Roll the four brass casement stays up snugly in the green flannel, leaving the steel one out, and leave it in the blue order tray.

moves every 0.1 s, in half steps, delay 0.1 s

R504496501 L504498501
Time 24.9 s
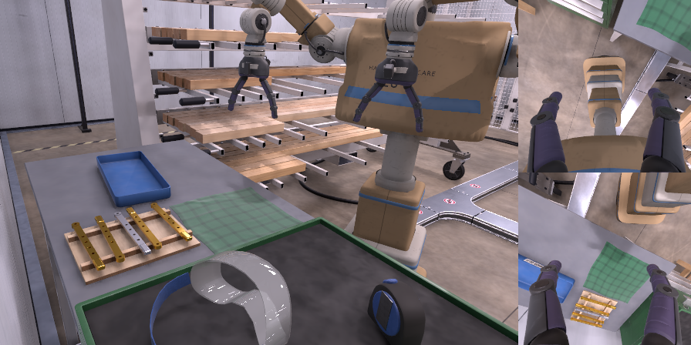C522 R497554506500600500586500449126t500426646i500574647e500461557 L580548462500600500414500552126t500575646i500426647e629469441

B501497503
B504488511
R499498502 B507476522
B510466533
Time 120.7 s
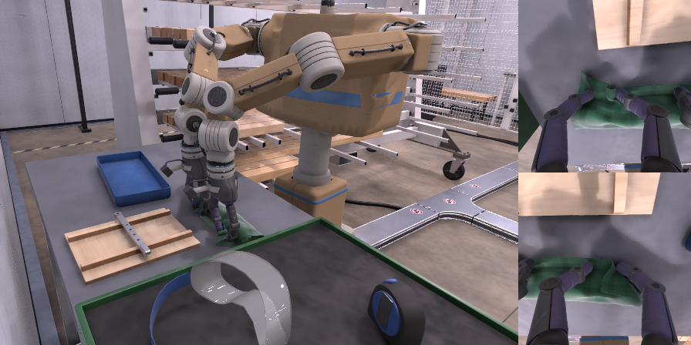C522 R465610461505600504445500583035t500474646i500526647e465513507 L484610431505600504445500583032t500524646i500476646e529514437

Rt500505500i500495500 Lt500494500i500504500
Rt500505500i500495500 Lt500497500i500504500
Rt500501500i500495500 Lt500500499i500504500
Ri500495500 Li500504500
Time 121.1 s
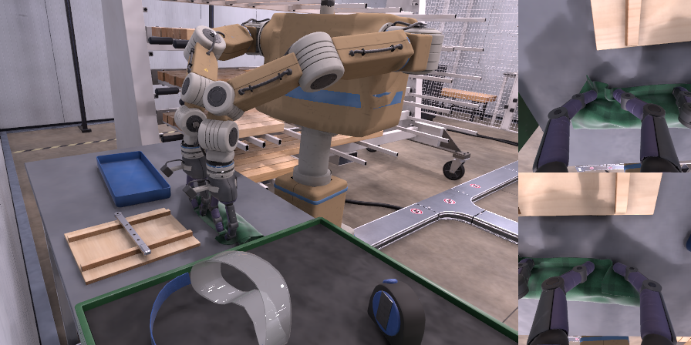C522 R465610460506600503445500583027t500477646i500520647e464513507 L484610432505600504445499583023t500521647i500481646e529514436

Rt500499500i500495500 Li500504500
Ri500495500 Li500504500
Ri500495500 Lt500501500i500504500
Ri500495500 Li500504500
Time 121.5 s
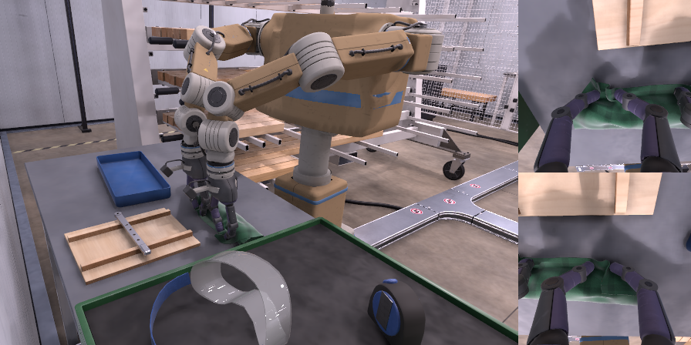C522 R465610460506600503445500583023t500476646i500515647e464513507 L484610431505600504445500583020t500523646i500486646e529514437

Ri500495500
Ri500495500 Li500504501
Ri500495500 Lt500492498i500510496
Ri500495500 Lt500482494i500523488
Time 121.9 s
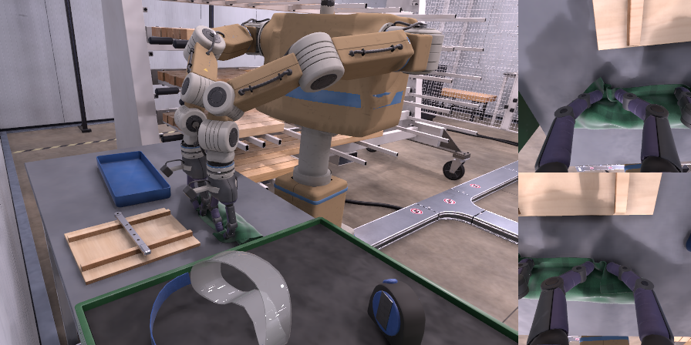C522 R465610460506600503445500583018t500476646i500510647e464513507 L484610431505600504445500583017t500523646i500490646e529514437

Ri500495500 Lt500474489i500531480
Ri500495500 Li500524484
Ri500494500 Lt500479491i500522486
Rt500506499i500493497
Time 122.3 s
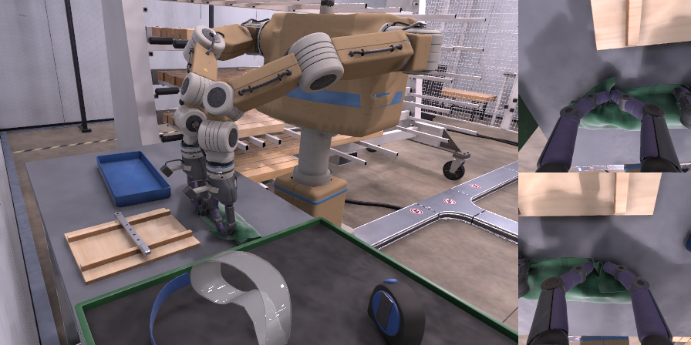C522 R465610460506600503445500583013t500475646i500504647e464513507 L484611432505600504445499583000t500516644i500501641e529514437

Rt500516495i500481489
Rt500525490i500471480 Li500523485
Rt500526489i500473480 Lt500479490
R499500509i500476482
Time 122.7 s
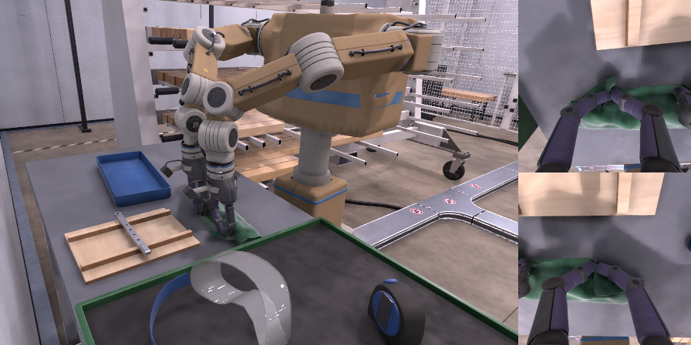C522 R465611460506600503444501583000t500478645i500495642e464513507 L484611432505600504445499583000t500516644i500501642e529514437

hold
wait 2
R503482509501500503500 L509480501
R508462513499500504500 L514462505496500502500
R514450515498502506500 L519450508495500504500
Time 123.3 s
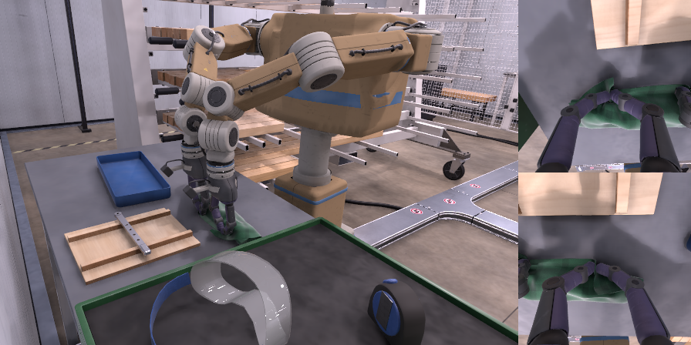C522 R465609460505600503444500583000t500479645i500495642e463512507 L484609432505600504445499583000t500516644i500501642e530513436

R522446520498502506500 L527446514497500505500
R532448527497500505500 L537448521497500505500e530464453
R541454533499500504500 L545452526497500505500
R545464536501500503500 L552464531
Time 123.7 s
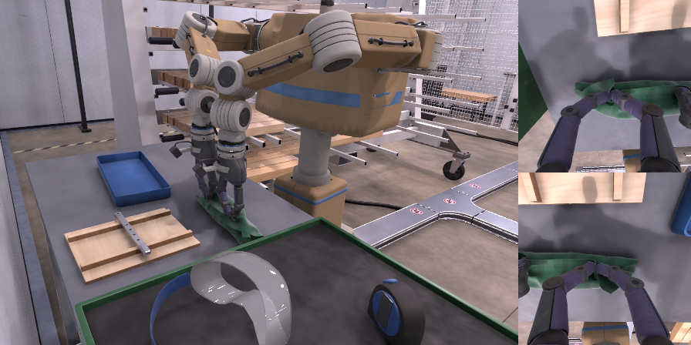C522 R471598464501600500445501583000t500479645i500495642e457501511 L490598436500600501445500584000t500516644i500501642e538502423

R550476540 L556476531
R555490540 L559490534
R555502540 L558500535
R555512540 L558512535
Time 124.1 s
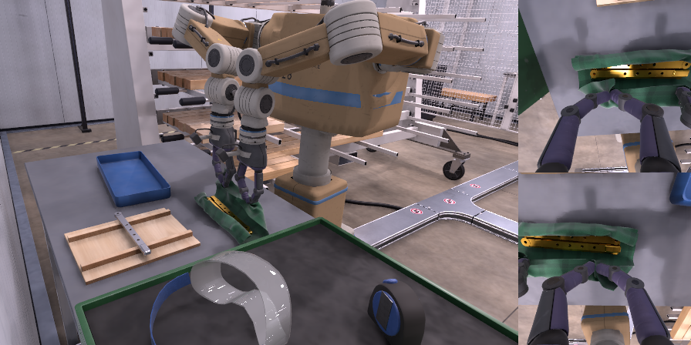C522 R482594472500600499445501583000t500479645i500495642e456500512 L501595443499600500445499584000t500516644i500501642e543500418

R550520540 L553520532
R544528535 L548528529
R538532529 L541532526i500523485
R533534525501500498500 L536534522499498497500
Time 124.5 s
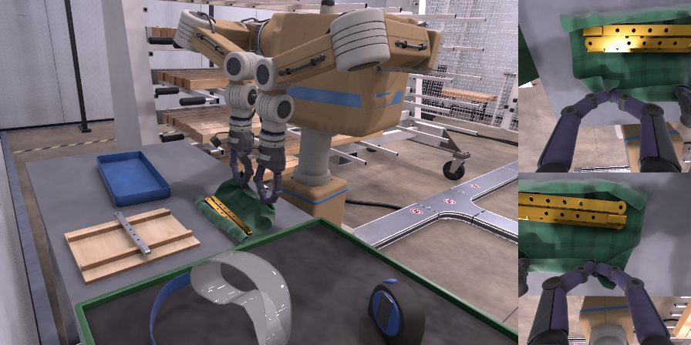C522 R491599478500600500445500583000t500479645i500495642e458504511 L511599449499600500445499584000t500516644i500501642e544503417

R531536526 L535534519
R526534523503500499500 L531532519501500498500t500478490
R522528520 L524528514i500523484
R513516514 L516516509
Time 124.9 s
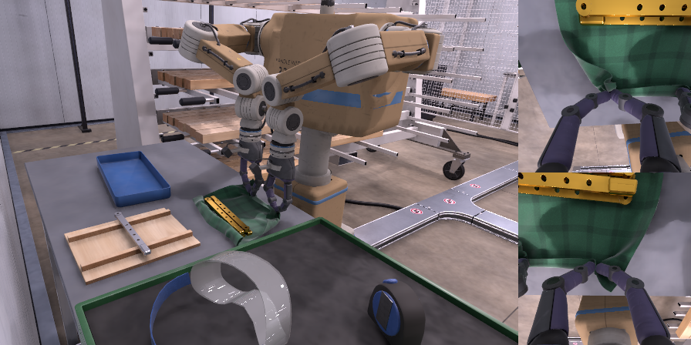C522 R498607482501600501445500583000t500479645i500495642e460510509 L517607454501600501444500583000t500516645i500502642e544509417

R504504508 L508504503
hold
hold
R499498504
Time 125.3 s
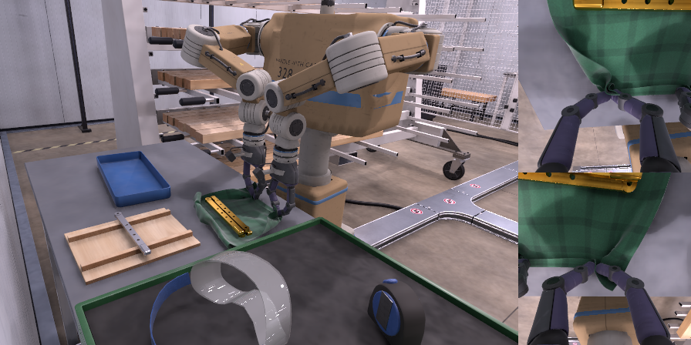C522 R500609484501600501445500583000t500479645i500495642e461512508 L519609455501600501445499583000t500516645i500502642e544512417

L503496499498500499500
hold
hold
hold
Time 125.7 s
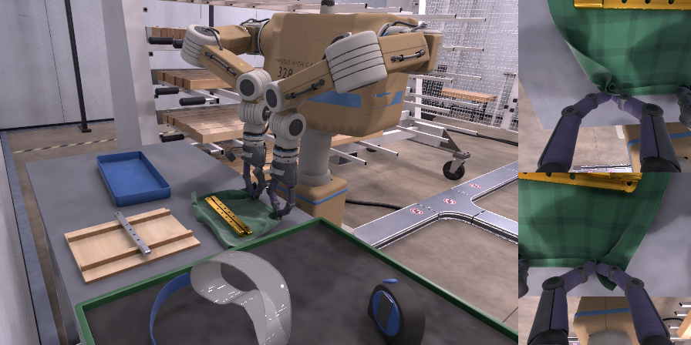C522 R500609484501600501445500583000t500479645i500495642e461512508 L519609455501600501445500583000t500516645i500502642e544511417

hold
hold
R508498510502500497500 L511498505502500497500
R516500516505500493500 L520500509505500493500
R519500518506500492500 L522500510504500491500
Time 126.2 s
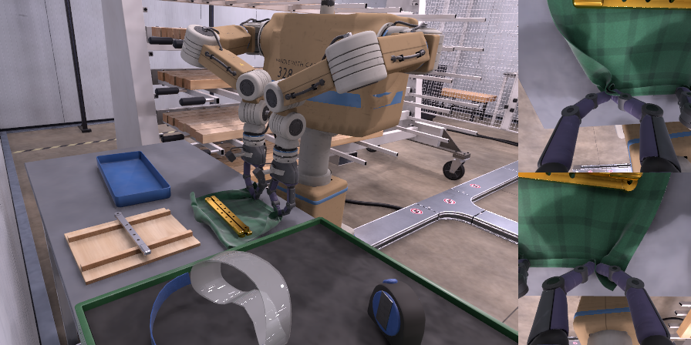C522 R500609484502600501445500583000t500479645i500495642e461512508 L520609455502600502445499583000t500516645i500502642e544512417

R519500518506500492500 L521500512504500491500
R519500518506500492500 L523500513504500491500
R519500518506500492500 L524500514504500491500
R519500518507500493500 L524500514504500491500
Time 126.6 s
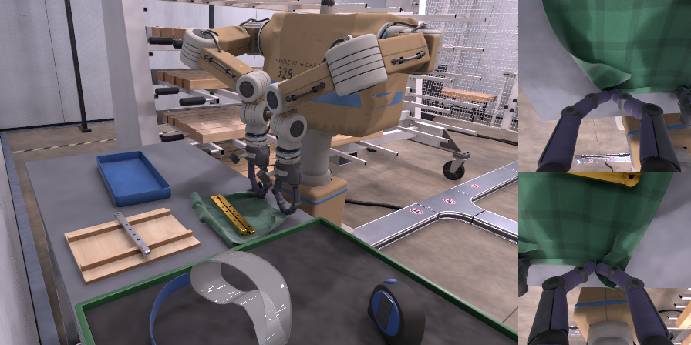C522 R505610487508600505445501583000t500479645i500495642e460514509 L524610458508600506445500583000t500516645i500502642e544513417

R519500518507500493500 L521500512505500493500
R514500512 L515500506
L509498501499500497500
hold
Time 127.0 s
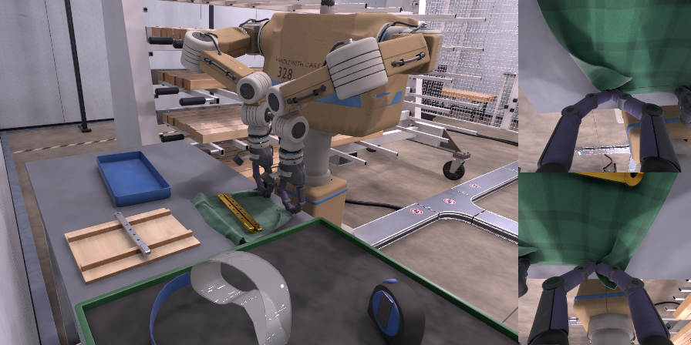C522 R508610489513599509445500583000t500479645i500495642e461516509 L527610460512599509445499583000t500516645i500502642e545514416

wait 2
R498498506t500522491i500479485 Lt500480491i500521486
Rt500520492i500482487 Lt500482492i500518489
R498498506t500517495i500490493 L506498499t500485494i500511493
R497498508t500510498i500508501 Lt500494499i500495501
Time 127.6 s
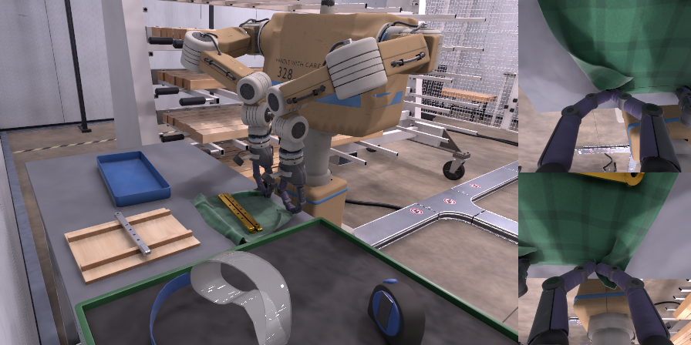C522 R508610489513599509445500583000t500478645i500495642e460516509 L528610460513599509445500583000t500516645i500501642e544514417

Rt500505500i500520504 L505498496t500500501i500484504
R497500508t500502500i500523504 Lt500503501i500480504
R498498506500500500500i500521503 L504498498t500506501
R498498506t500498501i500510501 Lt500505501i500491501
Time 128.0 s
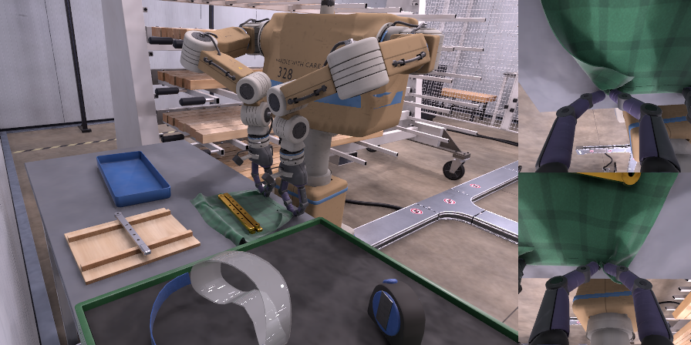C522 R508610490513599509445500583011t500483646i500510646e460516510 L528610460513599509445500583010t500516646i500490645e545514416

Ri500503500 Lt500504501
Rt500496501i500502500 L501500503500500500500t500506501i500497500
Rt500496500 L502500501t500507501
R499500504t500492500i500504500 Lt500510501i500495500
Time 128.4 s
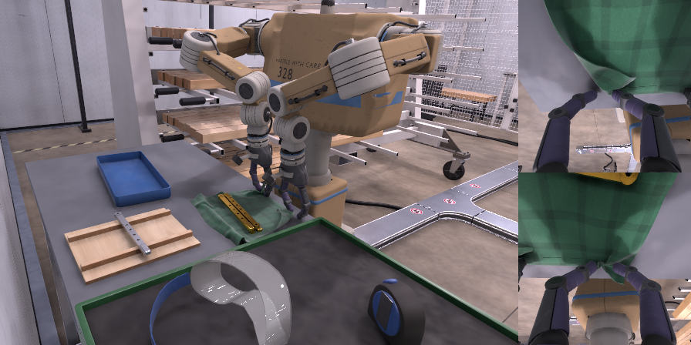C522 R508610490513599509445500583024t500480646i500520647e459516510 L528610459513599509445500583023t500520646i500480646e545514416

L503500502t500509500i500495500
Rt500491500i500505500 L503500502t500511500i500492500
R499498504t500492500 L503498499i500494500
Rt500490500i500506500 L503498499t500509501i500492501
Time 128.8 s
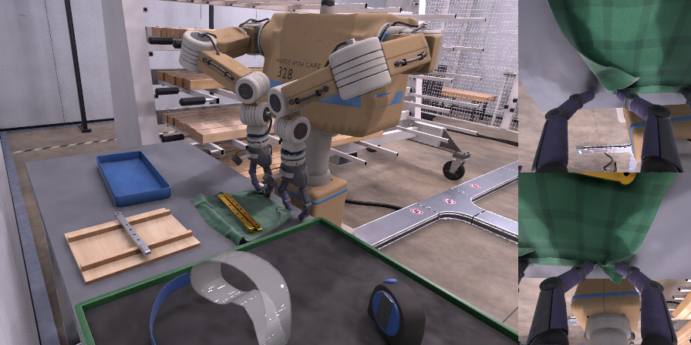C522 R507610491513599509445500583033t500474646i500524647e459516510 L529610459513599509445500583035t500528645i500476646e546514416

R499498504 L503498502t500507501
R501496506t500492500i500507500 L504494501t500508500i500493500
R502486508i500505500 L507486500t500505500i500494500
R503472509t500498500i500504500 L509474501t500502500
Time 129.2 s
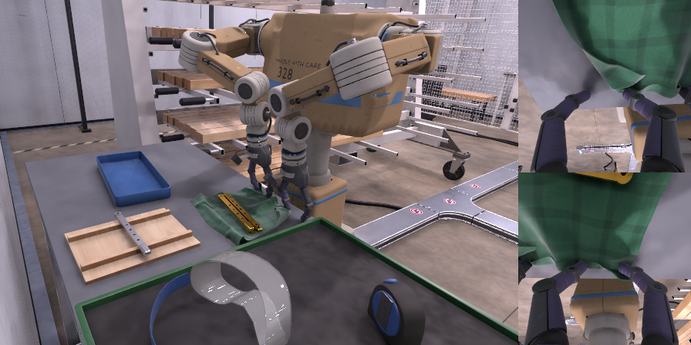C522 R507610492513599509445500583048t500464646i500529647e459516510 L529610459513599509445500583051t500537646i500469647e546514415

R498454506t500503500 L504454501t500496500i500499500
R494440501t500505500 L498438496t500495500i500501500
R492438497 L493438495t500495500
R492450497 L492452497
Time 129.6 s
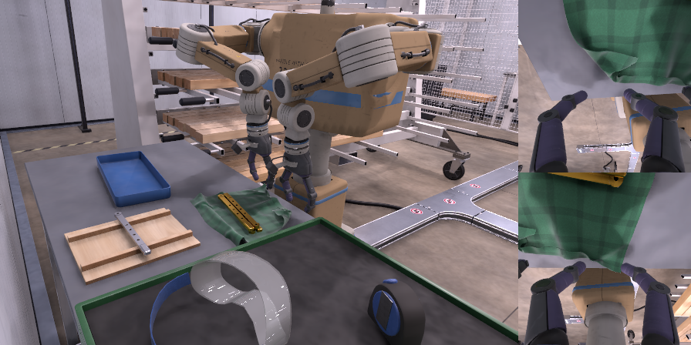C522 R507599492513599508445500583051t500465646i500533647e456507511 L530599458512599509445500583053t500535646i500466646e548505413

R496472499 L496472499
hold
hold
hold
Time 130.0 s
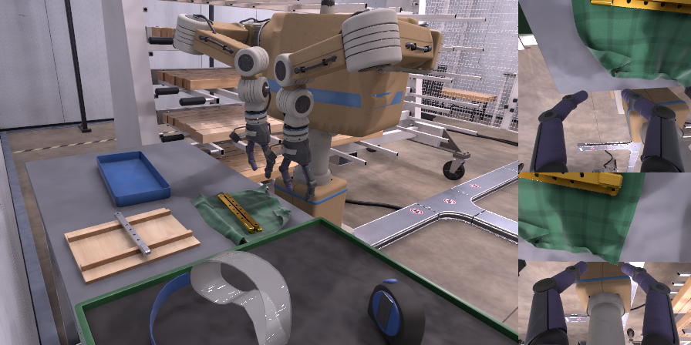C522 R506595491513599509445500583050t500466646i500533647e456505512 L529595457513599509445500583050t500534646i500467647e548502413

hold
hold
L499498502
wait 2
L501496503
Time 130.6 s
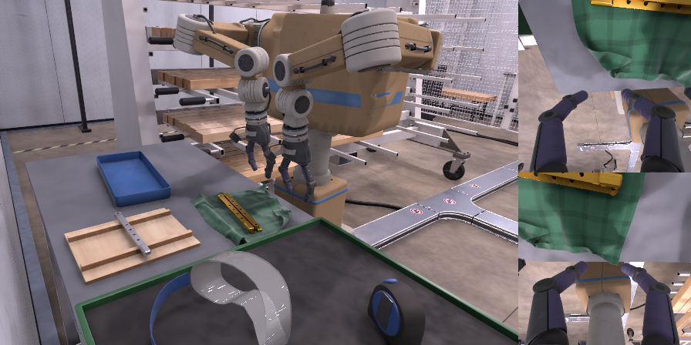C522 R506595491513599509445500583050t500466646i500533647e456505512 L528595457513599509445500583050t500534646i500467647e548502413

hold
R499496502500502500500 L501498503
R489496505499510502500 L494504505502500501500t500496499i500506499
R478494507498520503500t500499500i500501500 L487508508502500504500t500495500i500505500
R473492508498528503500 L482512509t500498500i500501500
R468492507498532503500 L480512511502498504500t500493499i500509498
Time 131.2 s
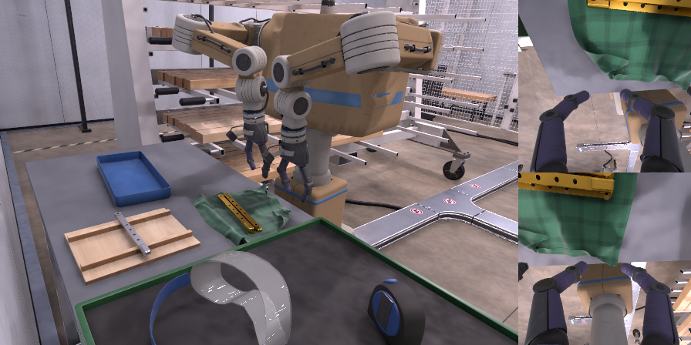C522 R503594492512599507452500588050t500466646i500533647e453505513 L527596458512599510445498583044t500531646i500470646e548503414

R467492509498532503500i500501500 L479512512502498504500t500496500i500504500
R467492509498534503500t500499500i500501500e473490525 L479514512501500506500t500494499i500509498
R468492507499534502500 L480514511503500507500t500498501i500502501
R468492507499532502500i500502500 L480514511t500497500i500505500
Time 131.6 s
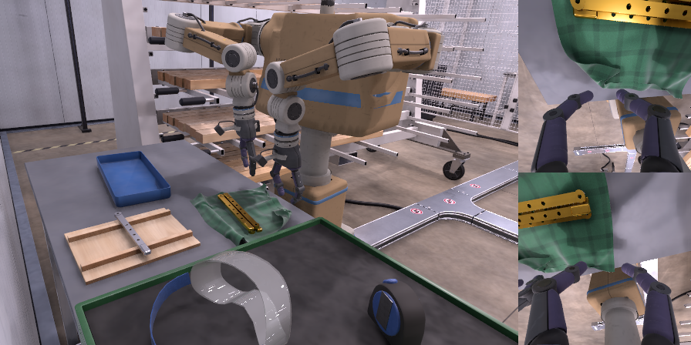C522 R495593493511599502478501598052t500465646i500534647e446503520 L521600460508599511444495583031t500525645i500477645e545507415

R467492509498532503500 L480514511502500504500t500489497i500515496
R467492509498534503500t500499500 L479514510503500507500t500496500i500503501
R470492508499532502500 L479514510503498507500t500498501i500502502
R472492505497528501500 L483516510502498504500t500500502i500499503
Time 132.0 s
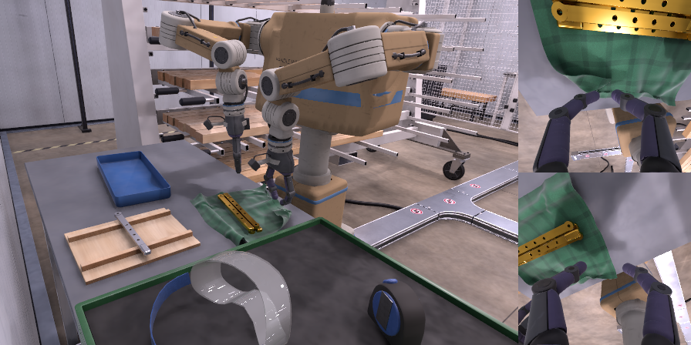C522 R488592494510599498500502600054t500465646i500535646e442503524 L517603462505599513444492583014t500517644i500486644e544509417

R479494505497522501500 L489522509502500504500t500497501
R489496505499512502500 L495526507t500496499i500506498
R496498502 L510520500t500498500i500501500
R500498500500502500500 L522512496500500500500t500496499i500507498
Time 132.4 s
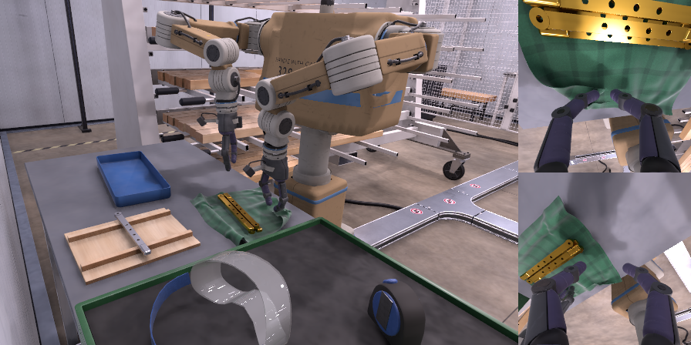C522 R483591495509599495516503599055t500464646i500535646e439503529 L514608463503599515444490582014t500516646i500485646e543514418

L530506492501500498500t500501501i500499501
L534500489t500500501i500498501
L535500488501500498500i500494502
L535500488502500497500i500494502
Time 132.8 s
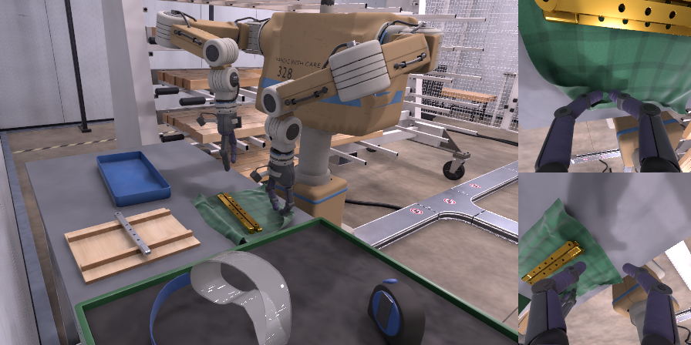C522 R483591495509599495517503598055t500464646i500535646e438503529 L519610462504599515444490582008t500515646i500490645e546515415

L535500488i500493502e519494484
L536500486502500497500i500492503
L536500486
L536500486i500491503
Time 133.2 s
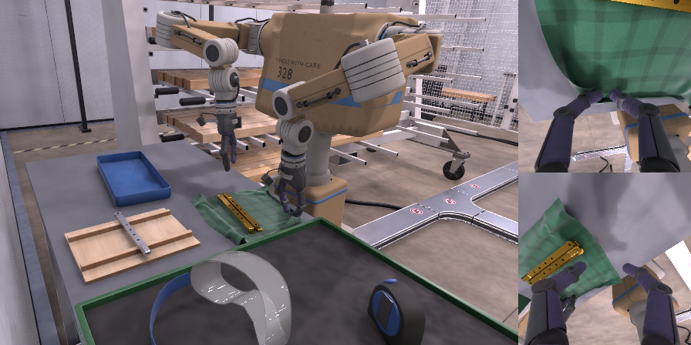C522 R483591495509599495517503598055t500464646i500535646e438503529 L526610459506598517444489582009t500515646i500489645e551514411

L536500486501500496500i500491503
L536500486t500501499i500489503
L533496487502500497500t500501500
L532488486t500503500i500486504
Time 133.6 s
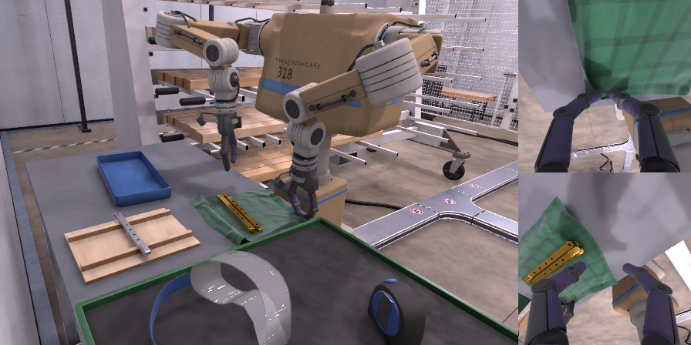C522 R483591495509599495517503598055t500464646i500535646e438503529 L534610455507598518444489582011t500515646i500488645e558514406

R501496498502504501500 L522472486i500487503
R501496496502510501500 L505458489498500499500t500503500i500496500
R499498487500522500500 L493456493i500504498
R496498481499530502500 L485462497496500499500t500502500i500505498
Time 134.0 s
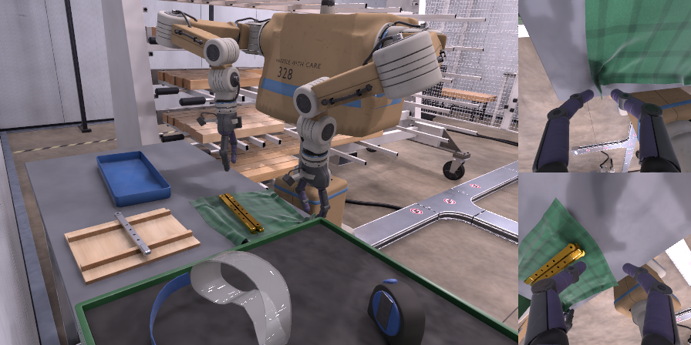C522 R483591494509600496520503598055t500464646i500535646e439503528 L538605452508598518443490582026t500518646i500475649e562510404

R494498477501536503500e510484485 L481468499496500499500
R494498477502536501500e513478485 L482472502496502499500t500502500i500501500
R497498476500536500500e511490488 L482474502496502499500
R495496475499536502500 L483476500496500499500t500502500i500499500
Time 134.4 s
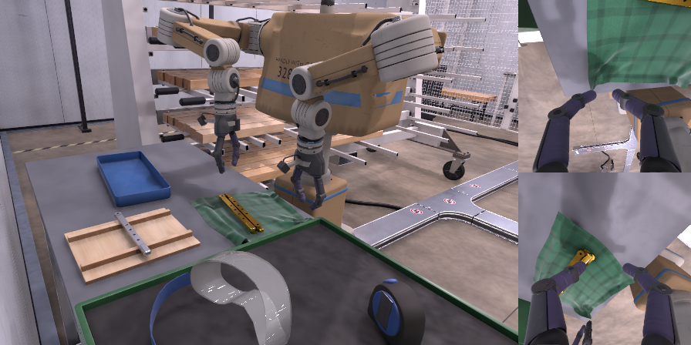C522 R482591489506600494544502590055t500464646i500536646e441501525 L534598452508599515444492582023t500520646i500480647e559504406

R496496481499530502500 L487478501496500499500
R497498486499522502500 L489482502
R499498494500512500500 L493490503
R502498501500504500500 L499496502
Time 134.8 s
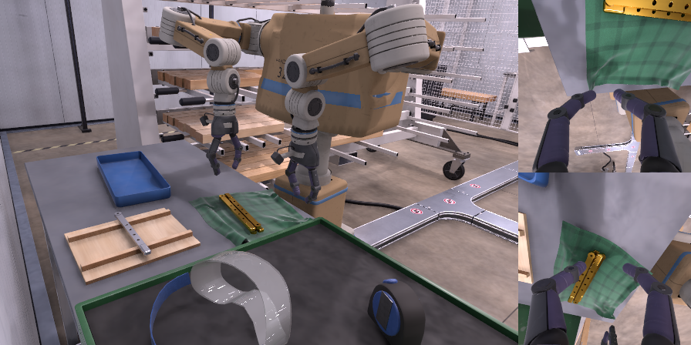C522 R481591484504600493563503577055t500464646i500536646e443501523 L531594451508599512444494583026t500522646i500479647e557500408

hold
hold
R502498497498504499500 L489498498497482501500t500502500i500498500
R503500492498510499500 L475498495496462499500t500504500i500496500
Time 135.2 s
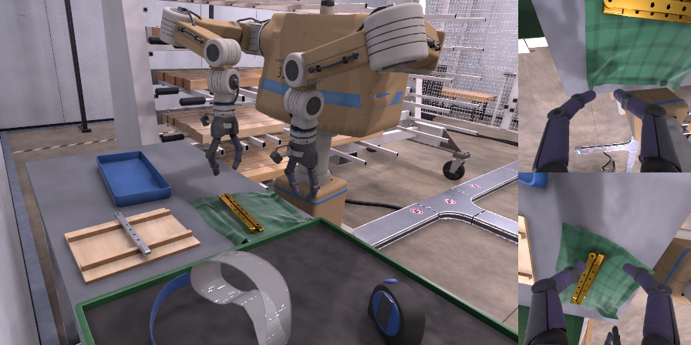C522 R481591484504600493565503576055t500464646i500536646e443501523 L530594451508599512443495582026t500522646i500479647e556500408

R505502489500512500500 L464498492494448498500
R506504487501514498500 L460500492494442498500t500504500i500495500
R505502486501514498500 L461500490494440498500
R506502487500514500500 L461500490496440499500t500504500i500495500
